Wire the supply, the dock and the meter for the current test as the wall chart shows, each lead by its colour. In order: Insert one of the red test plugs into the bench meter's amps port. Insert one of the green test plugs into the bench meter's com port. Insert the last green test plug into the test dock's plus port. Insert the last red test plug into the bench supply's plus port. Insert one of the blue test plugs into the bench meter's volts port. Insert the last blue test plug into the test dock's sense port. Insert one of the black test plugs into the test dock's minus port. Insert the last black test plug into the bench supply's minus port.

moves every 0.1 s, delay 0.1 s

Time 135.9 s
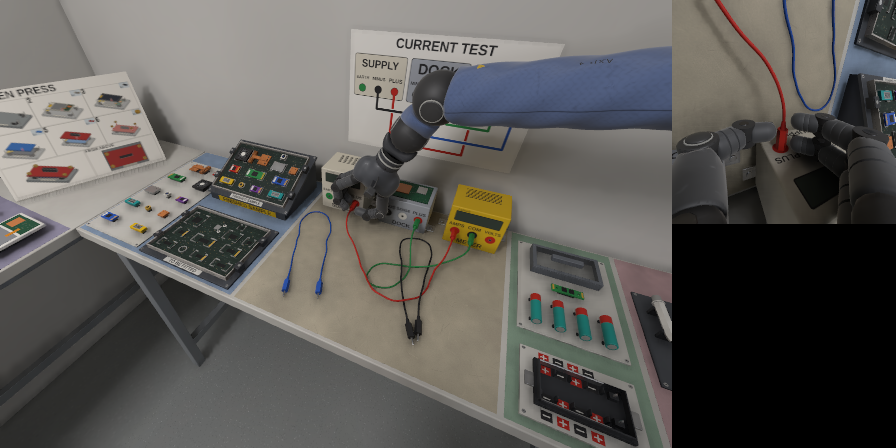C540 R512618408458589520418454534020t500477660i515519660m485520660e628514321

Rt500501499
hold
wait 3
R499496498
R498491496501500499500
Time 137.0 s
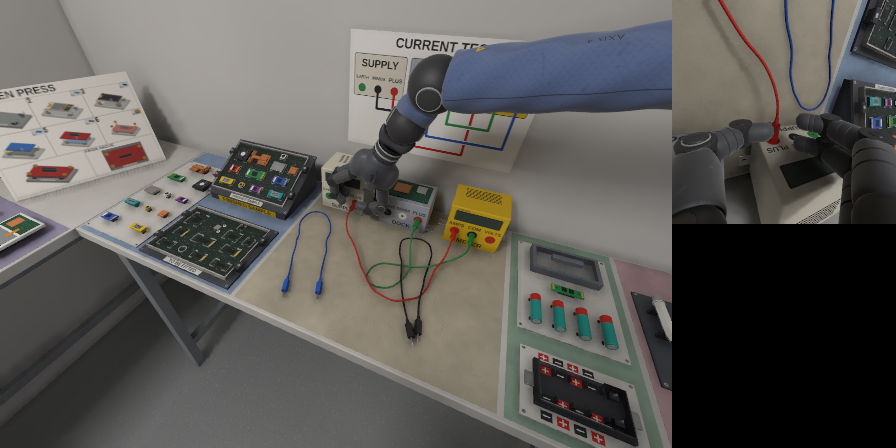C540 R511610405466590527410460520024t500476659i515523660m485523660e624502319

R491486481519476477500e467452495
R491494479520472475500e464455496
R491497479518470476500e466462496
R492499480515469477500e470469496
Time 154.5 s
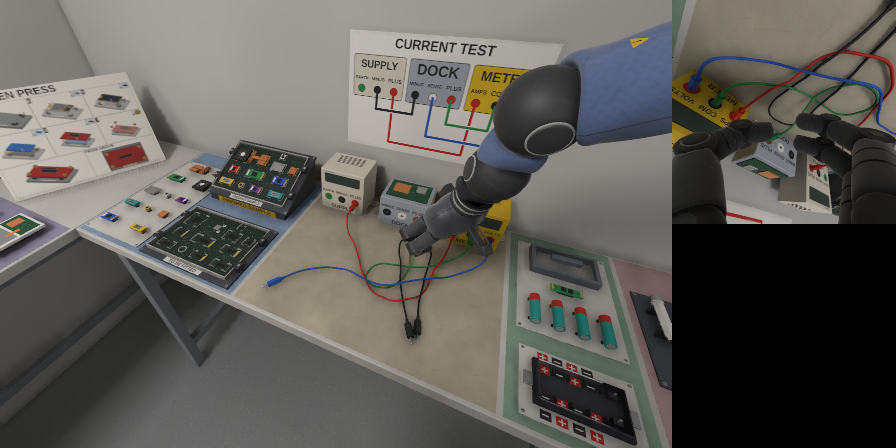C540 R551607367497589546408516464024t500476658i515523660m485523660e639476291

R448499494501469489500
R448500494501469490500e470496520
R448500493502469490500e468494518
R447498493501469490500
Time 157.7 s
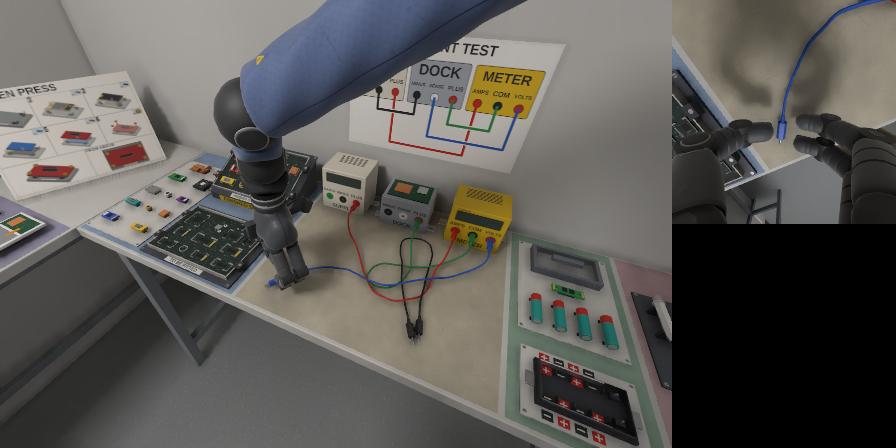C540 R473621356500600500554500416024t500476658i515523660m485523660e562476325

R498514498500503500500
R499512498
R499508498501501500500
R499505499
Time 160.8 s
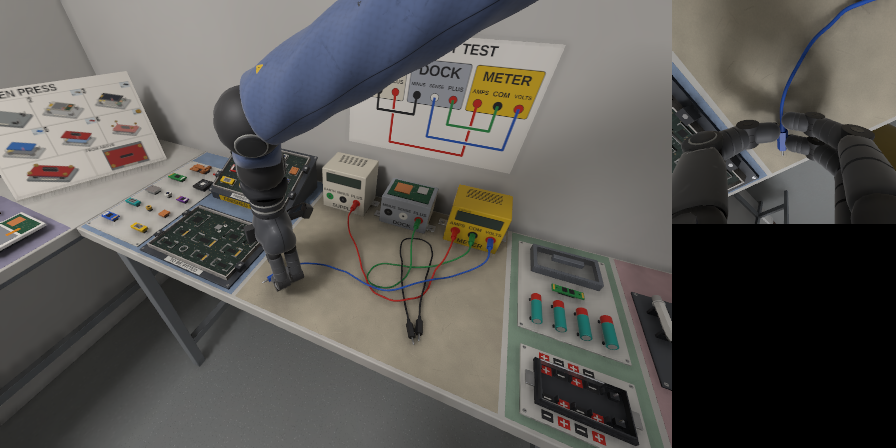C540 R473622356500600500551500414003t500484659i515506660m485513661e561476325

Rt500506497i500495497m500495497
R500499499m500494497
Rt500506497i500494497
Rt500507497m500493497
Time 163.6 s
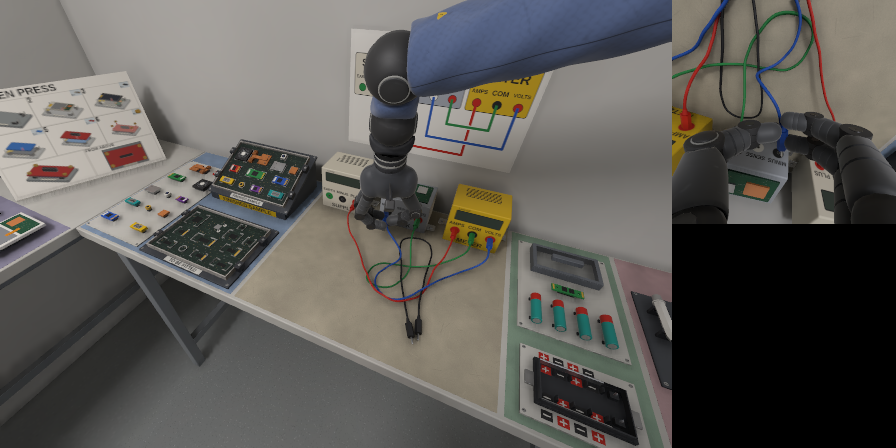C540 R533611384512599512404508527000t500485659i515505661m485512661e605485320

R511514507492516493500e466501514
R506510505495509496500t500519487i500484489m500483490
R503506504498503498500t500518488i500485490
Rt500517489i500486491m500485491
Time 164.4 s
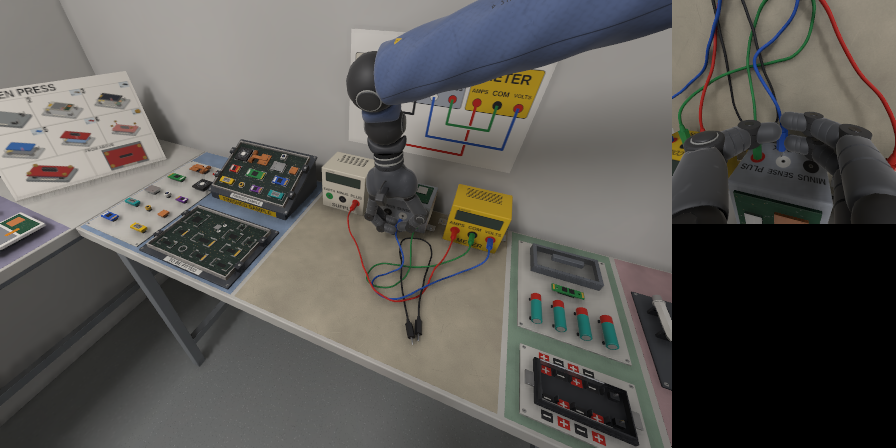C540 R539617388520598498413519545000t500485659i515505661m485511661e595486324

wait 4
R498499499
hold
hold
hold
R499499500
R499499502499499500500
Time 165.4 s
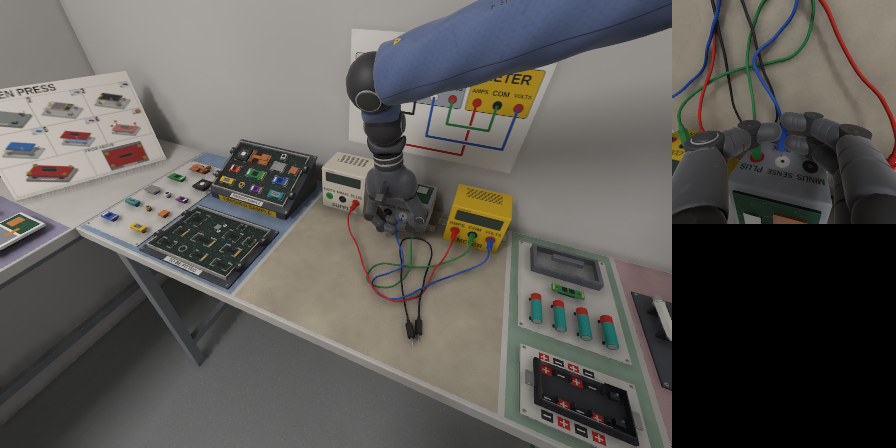C540 R539617388520598498413519545000t500485659i515505661m485511661e595486324

R500499504497497501500
R501499505497497501500
R501499504498498501500
R500500503
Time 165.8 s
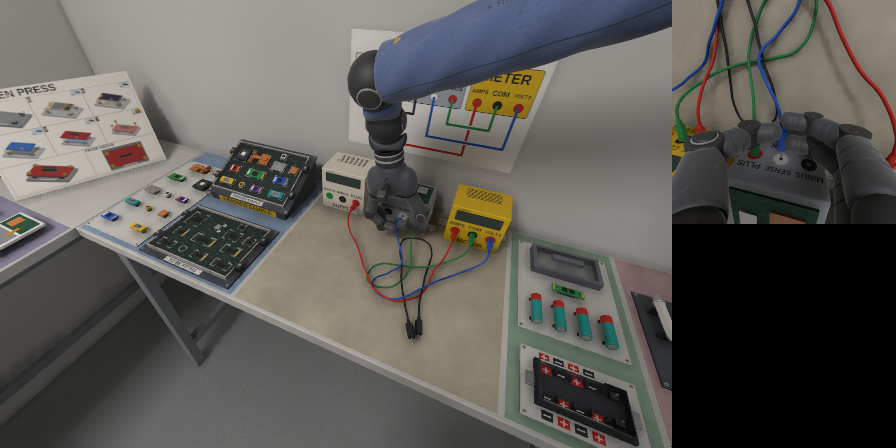C540 R539617389520598495411520542000t500485659i515505661m485511661e594487325

R501501502
R501503502
R501503503
R500501503
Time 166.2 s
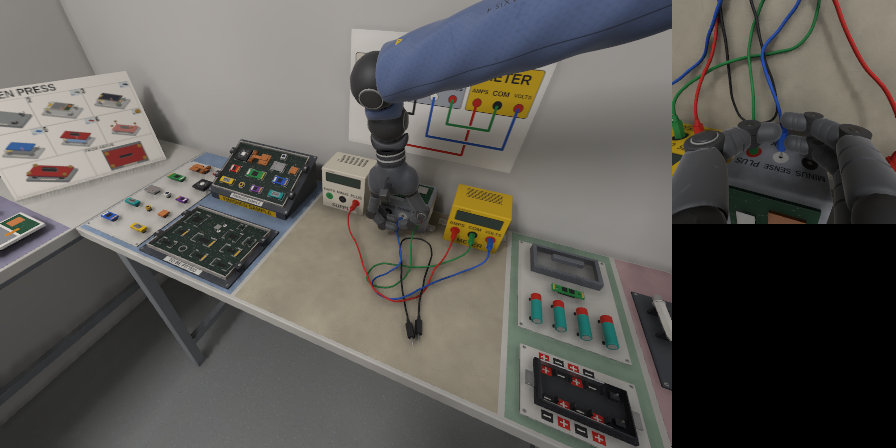C540 R540619391519598494411520541000t500485659i515505661m485511661e595488326

R500498502t500518488i500485490m500484491
R501498503t500520487i500483489m500483490
R500498503t500522485i500482488m500481489
Rt500520487i500484489m500483490
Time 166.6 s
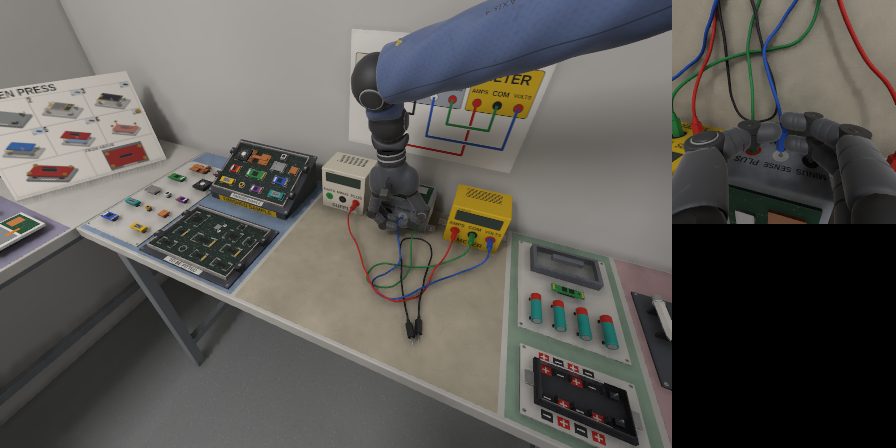C540 R541619392519598494411520541000t500485659i515505661m485511661e594488326

Rt500522485i500482488m500481489
Rt500523484i500481487m500480488
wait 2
R500499503
R501499505
R502499506500499500500
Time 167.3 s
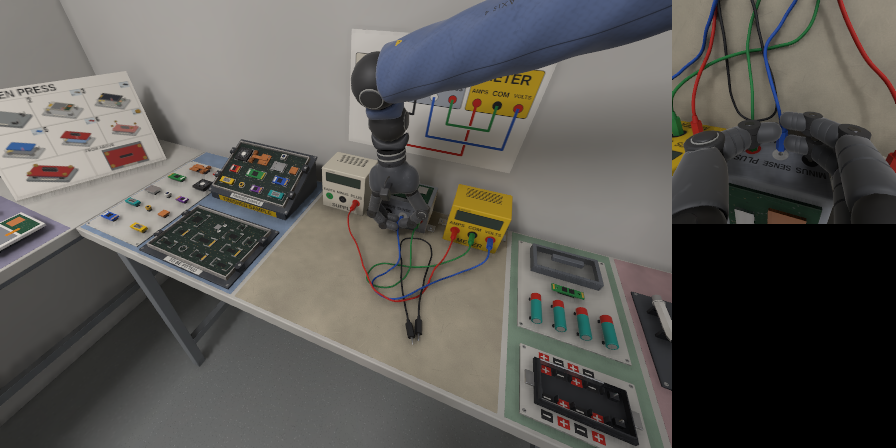C540 R541618393519598495411520541000t500485659i515504661m485511661e594488326

R502499506
R503499508
R503499509
R503499508
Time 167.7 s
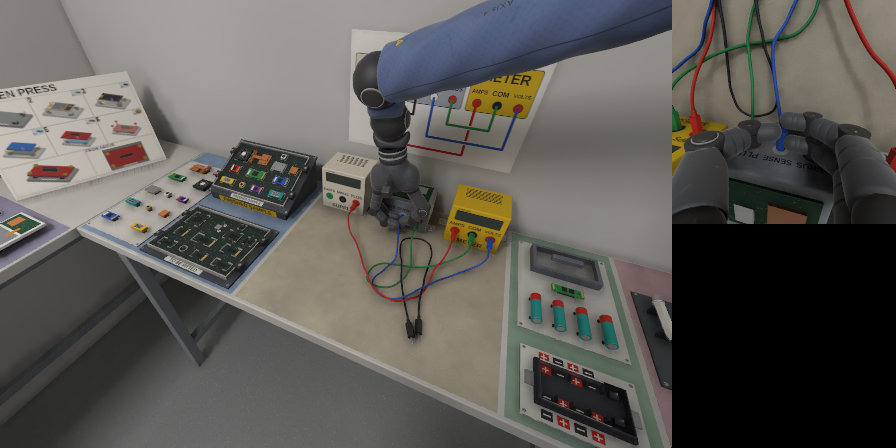C540 R542618394519598494411520540000t500485659i515504661m485510661e594489327

R504499509
hold
hold
hold
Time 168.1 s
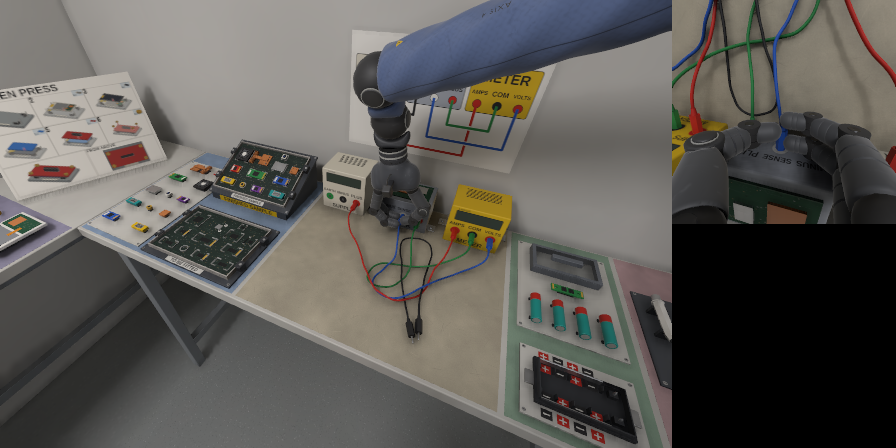C540 R542618395519598494411520540000t500485660i515504661m485510661e594489328

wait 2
R502499506e496498500
R501499503
R500499500
R499499499
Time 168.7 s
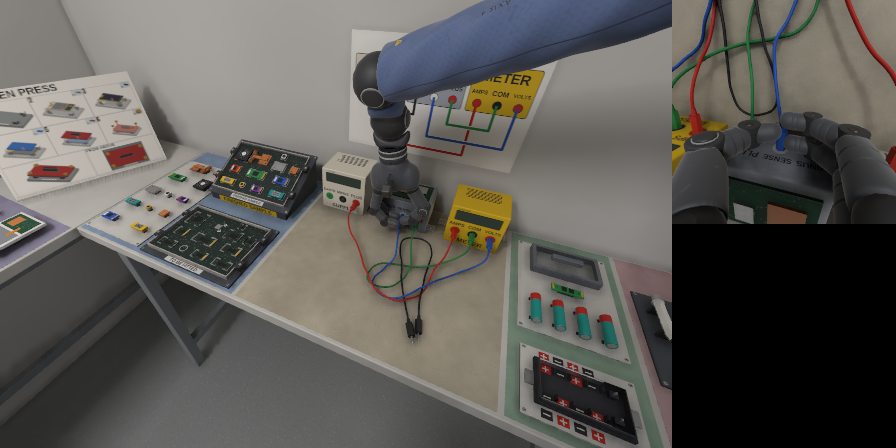C540 R542618395519598495411520540000t500485660i515504661m485510661e593488327

hold
R499499499
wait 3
Rt500521485i500484488m500483489
Rt500510493i500498494m500494494
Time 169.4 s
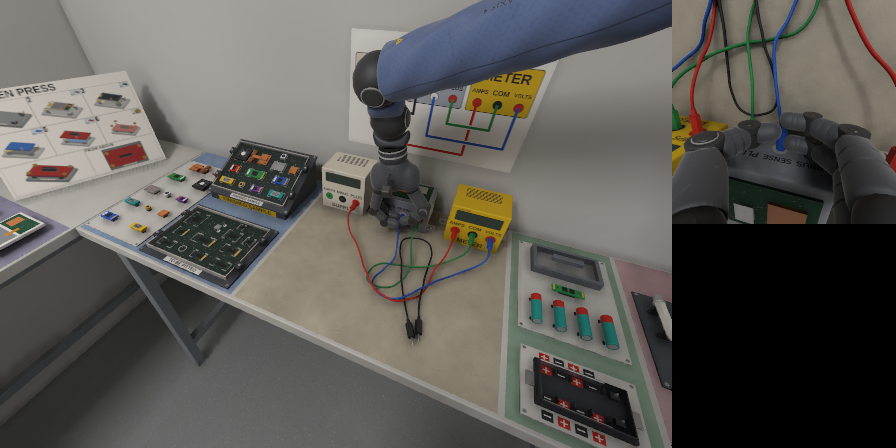C540 R542618394519598495411519540000t500485660i515504661m485511661e594488326

Rt500495499i500513498m500507498
Rt500491499i500515499m500512499
R499499500t500489500i500517500m500512500
Rt500493500i500510501m500508501
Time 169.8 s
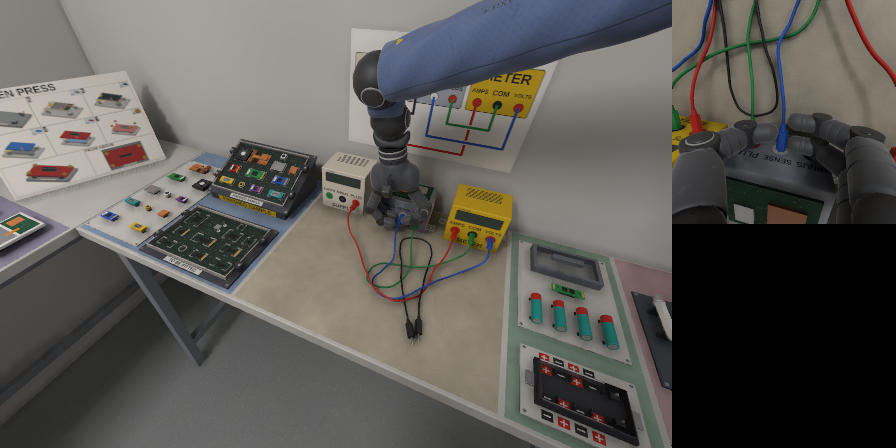C540 R542618394519598495411519540020t500478658i515519659m485520659e594488326

Rt500498501i500504501m500502501
Rt500501500
Rt500501500
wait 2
R498495498
R497491496501499500500
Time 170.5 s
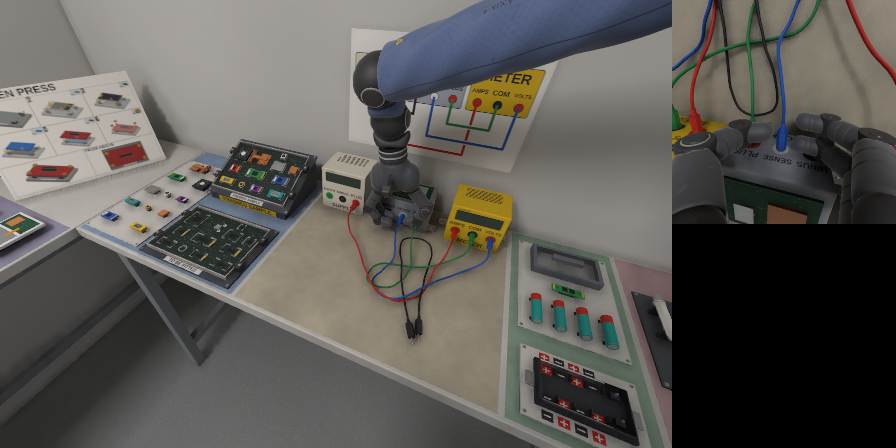C540 R542618394519598495411520540024t500476658i515523660m485522660e594487326

R498484493503496502500
R499479491506491504500
R501477486511483505500
R501480480516475506500e550479464
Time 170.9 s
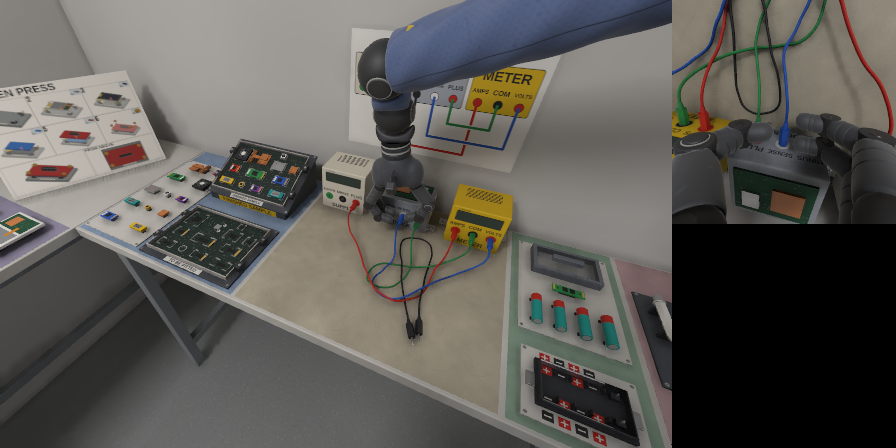C540 R541611391515599503406514532024t500476658i515523660m485522660e604481318

R501486475520469505500e555482460
R501492473521466502500
R500496472519465497500
R500499473515465493500e531498475
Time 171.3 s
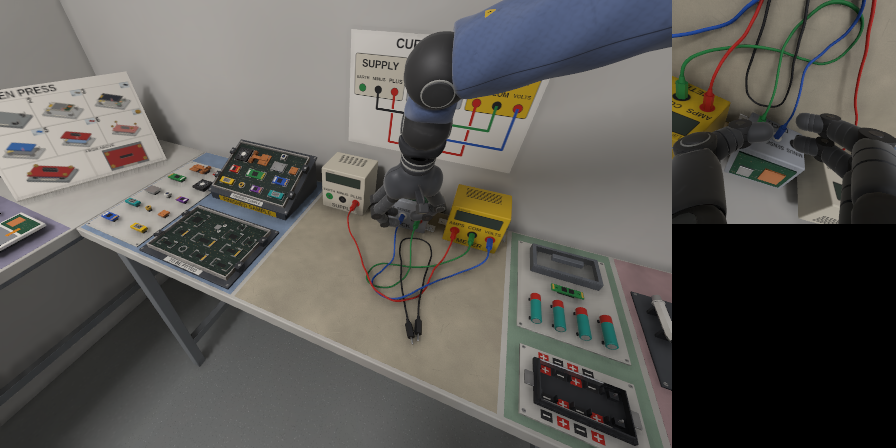C540 R542607383504595532400506494024t500476658i515523660m485522660e620475306

R499500474509466490500e520495480
R499500475505468487500
R499499475502469485500
R499500474501469484500e502491490
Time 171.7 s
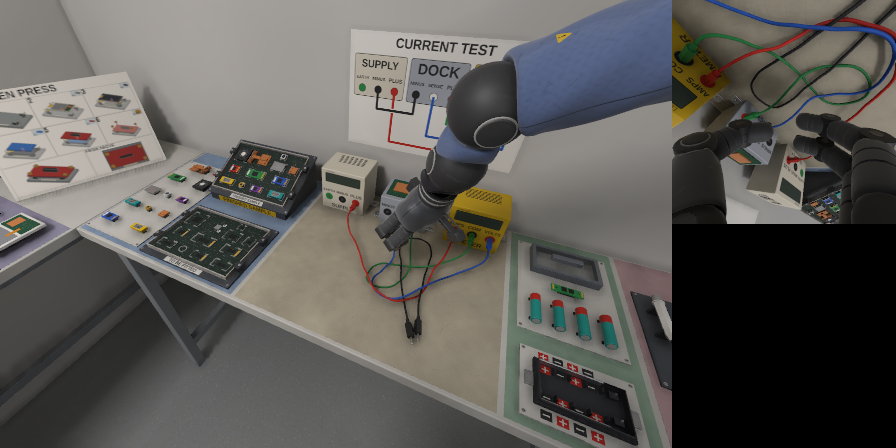C540 R542606371496588547422527444024t500476658i515523660m485522660e629471296

R499499474500469483500e500489490
R499499474500469483500e500490491
R499499475500469484500e501491491
R499499475500469484500e501491491
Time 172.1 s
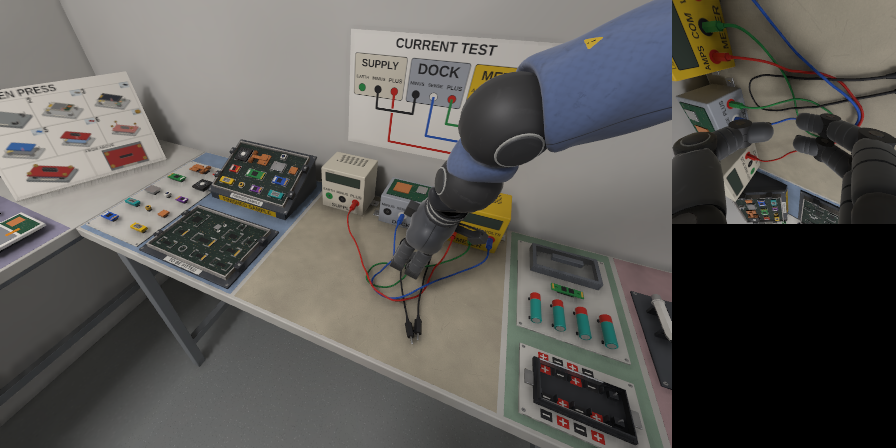C540 R542606360496589546464542417024t500476658i515523660m485522660e628465292

R499499474498469484500e500492491
R499499475496468484500e500492491
R499499476492468484500e500492493
R499500476488467485500e497493495
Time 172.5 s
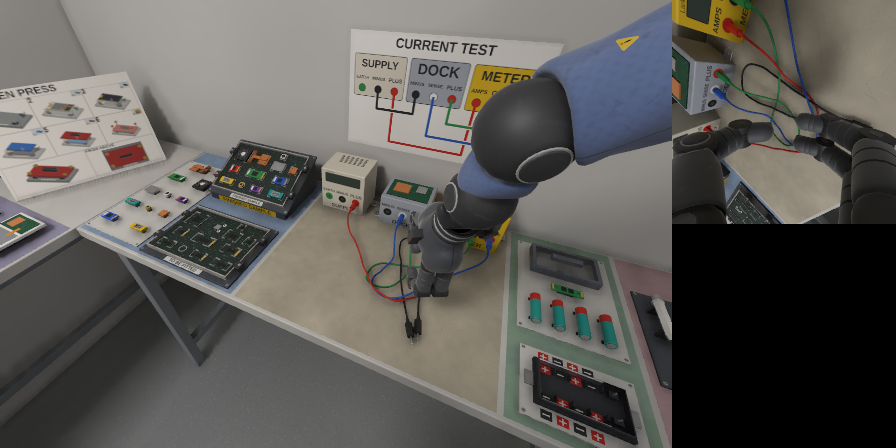C540 R542606350496590543511543410024t500476658i515523660m485522660e627462289

R498502477483466487500e495495499
R498506477479466489500e492499505
R498512478480468492500e492505511
R499515480484471495500e494509514
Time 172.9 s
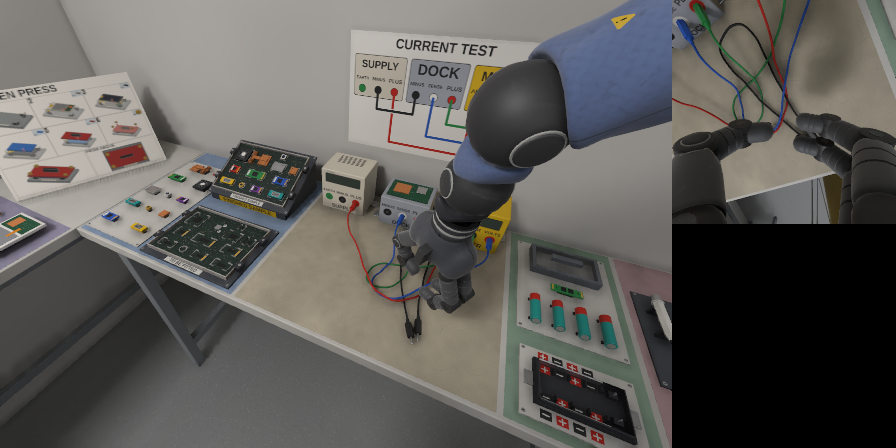C540 R542608339499598520561516422024t500476658i515523660m485522660e623459289

R499516485489477498500e497510514
R499515489493484499500e499510512
R498511494496492500500
R498506497498497500500
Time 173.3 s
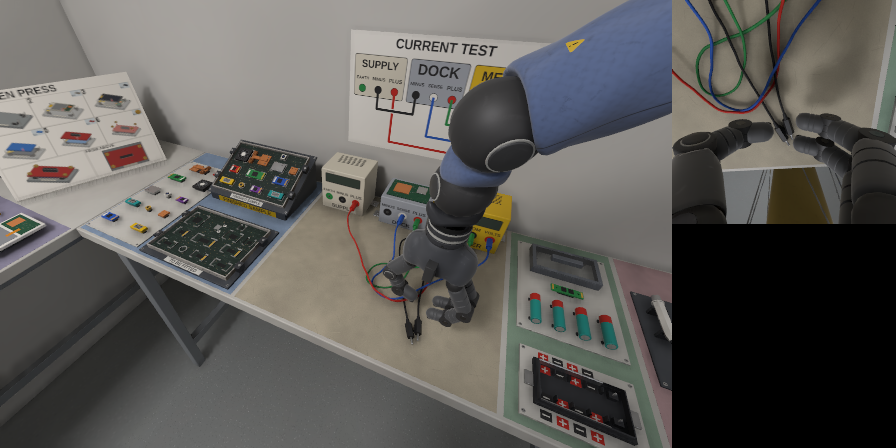C540 R542615332500600502585501447024t500476658i515523660m485522660e621462294

R499502499
hold
hold
hold
hold
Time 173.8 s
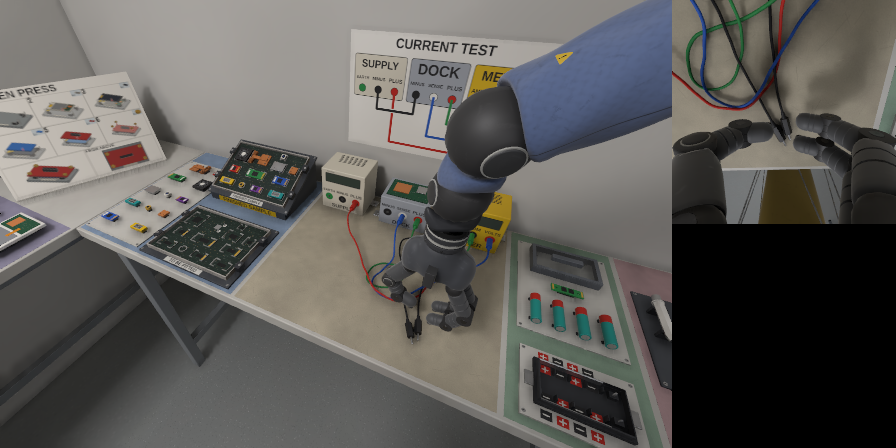C540 R542617331500600500586500449024t500476658i515523660m485522660e621463295

R500503500
R501508499
R502512499
R502513499
R500512499
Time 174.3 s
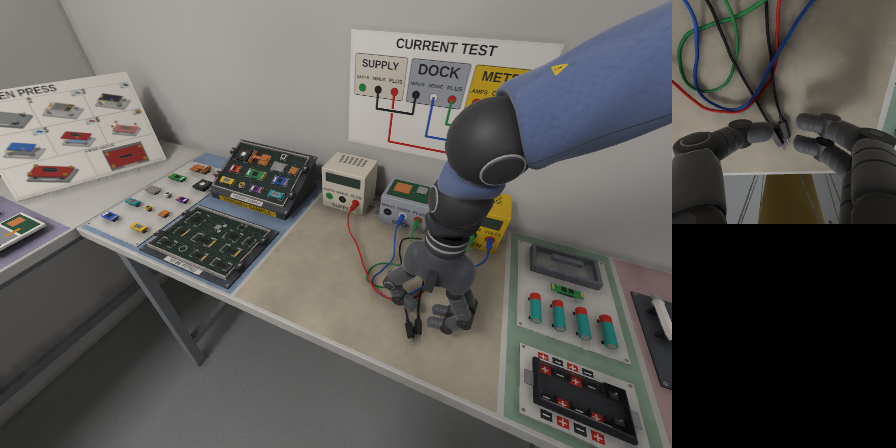C540 R543621331500600500586500449024t500476658i515523660m485522660e622467298

R499510499
R500508499e500505505
R501506498
R501504497
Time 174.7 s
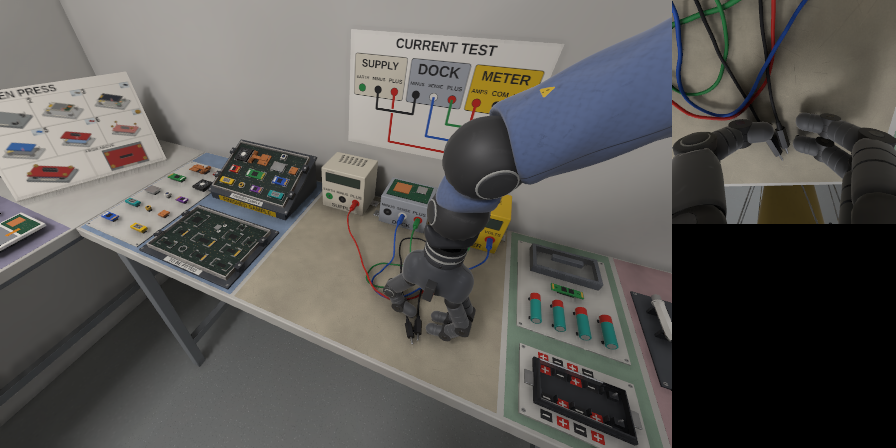C540 R544626331500600500586500449024t500476658i515523660m485522660e622469300

R501502498
R501501499
hold
hold
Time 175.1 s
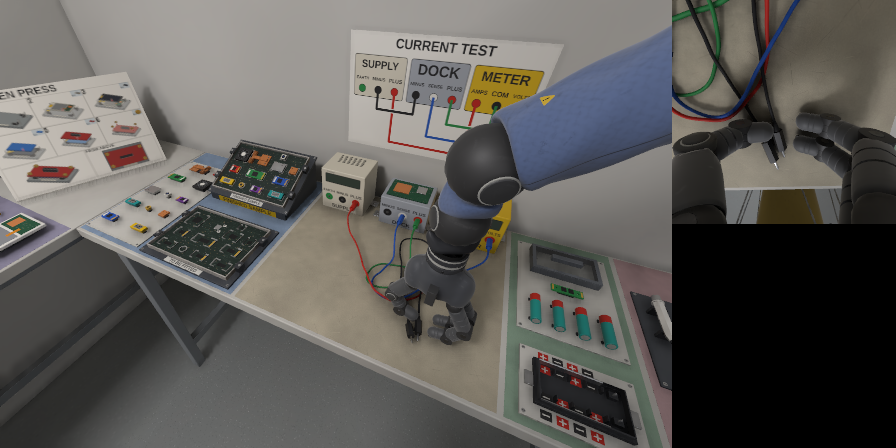C540 R545627330500600500586500449024t500476658i515523660m485522660e622470301

hold
hold
R499500499t500505500i500495500m500495500
hold
R499500498t500499500i500495500m500494500
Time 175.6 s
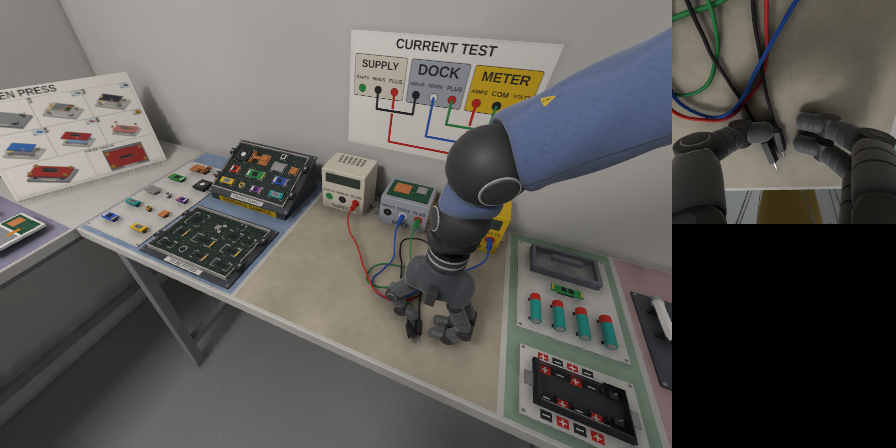C540 R545627330500600500586500449020t500478658i515521660m485520661e622470301

Ri500495500m500494500
R499500499i500495500m500495500
Ri500495500m500494500
Ri500495500m500494500
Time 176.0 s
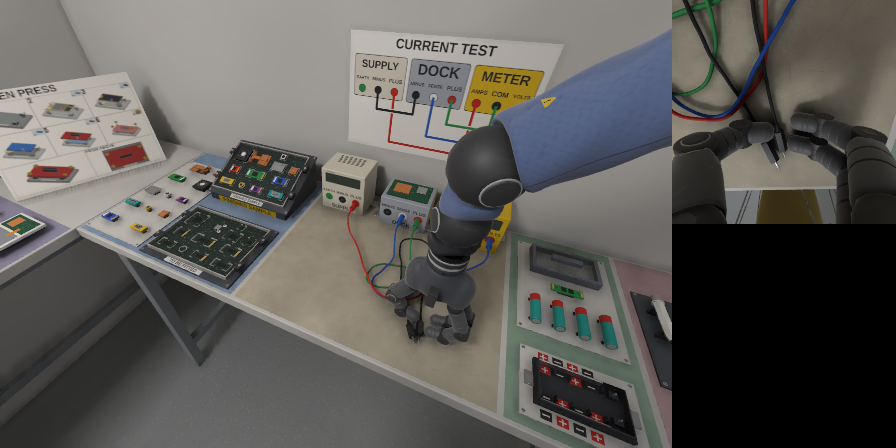C540 R545628330500600500586500449015t500477658i515515660m485514660e622470301

Ri500495500m500494500
Ri500495500m500500499
Ri500495500
Ri500495500
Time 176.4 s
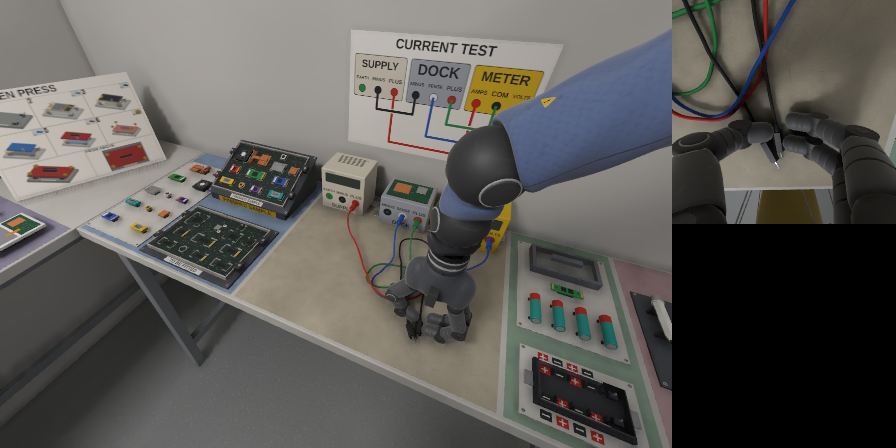C540 R545628330500600500586500449011t500476658i515509660m485510660e622470301

Ri500495500
R499498500t500506499i500498498m500497499
R499496500i500499498
R499492500t500506499i500499499m500496499
